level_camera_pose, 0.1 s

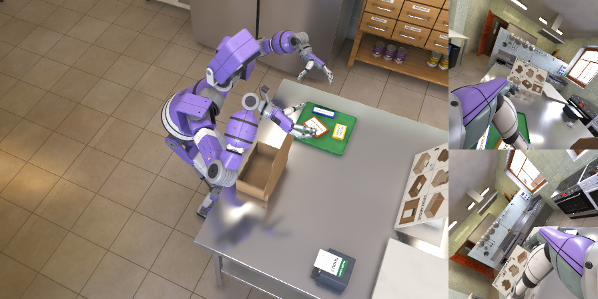R 274 1272 1009, 96 16 24, 22 14 -96, 96, tips 15 -12 123, 21 106 124, 4 106 125, -13 107 122. L 376 1499 1405, -20 48 -85, -97 5 26, 96, tips 15 26 115, 21 -120 116, 4 -121 117, -13 -121 113. Base. Camera 1753, -2 82 57, 100 3 0
R569818502596516524522514404096t500500500i500500500m500500500r500500500 L594875601480548415403505526096t500500500i500500500m500500500r500500500 B500500500

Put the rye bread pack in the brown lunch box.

L595879599480559422406510532096i500501500
